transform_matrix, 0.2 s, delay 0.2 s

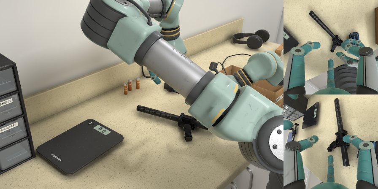R 455 278 990, -4 78 -62, 21 -60 -77, 75, tips 0 -45 146, 39 23 147, -39 23 147. L 474 363 1082, 12 -9 -99, 75 -64 15, 64, tips 0 40 146, 35 -20 147, -34 -20 147. Camera -389 438 1514, 87 1 -49, 2 -100 0
right matrix: 0.977 0.207 -0.041 0.455 0.160 -0.602 0.782 0.278 0.138 -0.771 -0.622 0.990; gripper: 0.075; thumb: 0.000 -0.045 0.146; index: 0.039 0.023 0.147; middle: -0.039 0.023 0.147
left matrix: 0.649 0.750 0.124 0.474 0.761 -0.644 -0.085 0.363 0.016 0.150 -0.989 1.082; gripper: 0.064; thumb: 0.000 0.040 0.146; index: 0.035 -0.020 0.147; middle: -0.034 -0.020 0.147

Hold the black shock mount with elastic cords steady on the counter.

right matrix: 0.983 0.179 -0.048 0.456 0.150 -0.615 0.774 0.282 0.108 -0.768 -0.631 0.981; thumb: 0.000 -0.046 0.146; index: 0.040 0.022 0.147; middle: -0.040 0.022 0.147
left matrix: 0.457 0.887 -0.068 0.500 0.890 -0.455 0.038 0.361 0.003 -0.078 -0.997 1.027; middle: -0.035 -0.020 0.147
